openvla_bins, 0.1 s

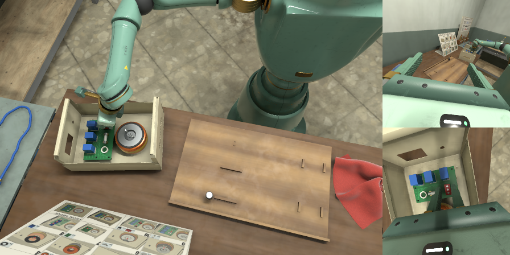R -291 -22 907, -43 36 83, -1 -92 39, 24. L 608 -90 543, -90 44 0, -39 -81 43, 110. Camera 892, -4 -39 -92

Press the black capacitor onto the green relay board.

139 131 115 129 128 108 55 128 128 128 128 128 128 255
